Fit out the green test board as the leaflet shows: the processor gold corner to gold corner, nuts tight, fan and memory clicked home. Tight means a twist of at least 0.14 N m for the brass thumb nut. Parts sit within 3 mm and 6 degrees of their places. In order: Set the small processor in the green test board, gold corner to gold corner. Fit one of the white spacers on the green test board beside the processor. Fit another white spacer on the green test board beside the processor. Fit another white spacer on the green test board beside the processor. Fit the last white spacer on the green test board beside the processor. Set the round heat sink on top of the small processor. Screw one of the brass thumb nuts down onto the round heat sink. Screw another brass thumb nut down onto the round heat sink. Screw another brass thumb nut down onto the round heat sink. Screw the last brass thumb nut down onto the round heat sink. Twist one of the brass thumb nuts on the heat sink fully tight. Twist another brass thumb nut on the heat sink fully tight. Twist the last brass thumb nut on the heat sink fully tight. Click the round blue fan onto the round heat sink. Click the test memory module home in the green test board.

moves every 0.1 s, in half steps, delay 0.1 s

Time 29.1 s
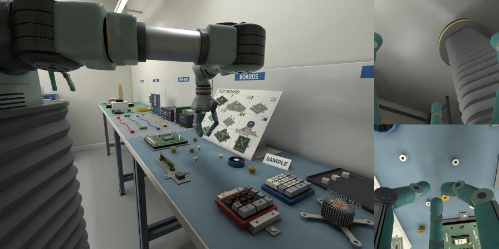C513 R521547424500600499402500519018t500481646i514508646m486508646e534482356 L370503437500600500600500500142t500582647i571459647m429459647e301452417

B477441499
B476438500
B475438500
B476439500
B477442499
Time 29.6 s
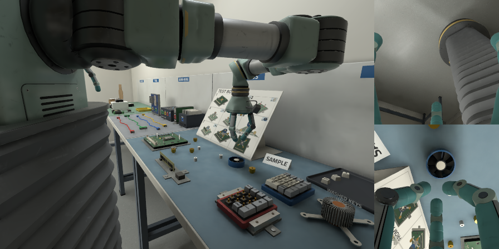C513 R552547412500600499402500519019t500482646i515509646m485508647e564482345 L401503425500600500600500500142t500582647i571459647m429459647e331452406

B479447500
B481454500
B485462500
B488470500
B493481500
